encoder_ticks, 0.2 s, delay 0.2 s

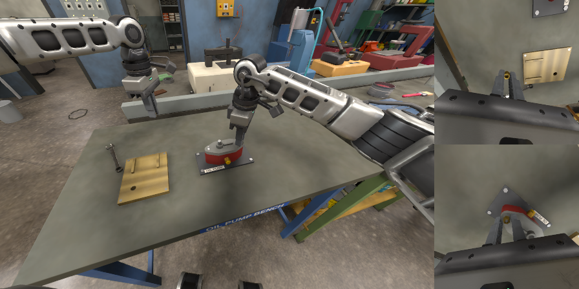R joints 81 13 -73 78 -101 102 169, 487 -24 80, 0 0 -100, -96 28 0, 20. L joints 112 43 -109 80 106 -90 126, 515 265 144, 0 0 -100, -100 -4 0, 11. Torso joints 395. Base. Head 7 43. Camera 122 9 393, 72 8 -69, 11 -99 0
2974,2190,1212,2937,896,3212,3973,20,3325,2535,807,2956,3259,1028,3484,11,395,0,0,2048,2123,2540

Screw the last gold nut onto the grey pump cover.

3024,2202,1209,2946,945,3231,3980,20,3327,2515,814,3005,3265,1038,3551,0,394,0,0,2048,2122,2540
